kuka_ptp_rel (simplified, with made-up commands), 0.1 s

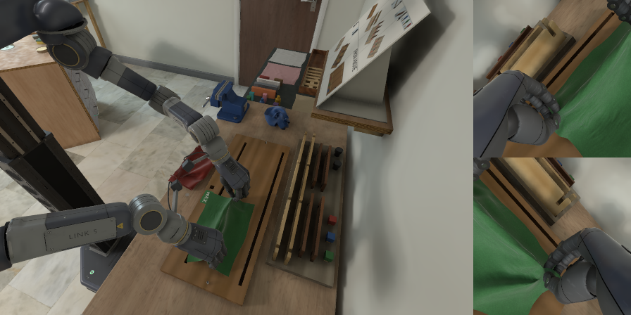R joints 23 82 -109 69 60 -42 49, 629 -77 82, -1 -1 -100, 96 27 -1, 0, tips 16 46 121, 21 61 125, 4 60 124, -13 58 122, -28 60 109. L joints 25 49 -59 72 31 -64 17, 623 113 82, -1 1 -100, -96 27 1, 0, tips 16 -47 121, 21 -61 125, 4 -59 124, -13 -57 122, -28 -59 109. Torso joints 692. Base. Camera 776 -279 720, -23 64 -74, 94 35 1

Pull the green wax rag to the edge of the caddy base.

R: PTP_REL {A1 0.59, A2 1.53, A3 0.24, A4 1.84, A5 0.39, A6 -1.23, A7 1.30}
R: SET_little({little_x -0.1, little_y -0.9, little_z 0.0})
L: PTP_REL {A1 0.11, A2 0.61, A3 0.32, A4 1.51, A5 -0.03, A6 -1.94, A7 0.90}
L: GRIP(0.1)
SET_torso({t1 -1.0})
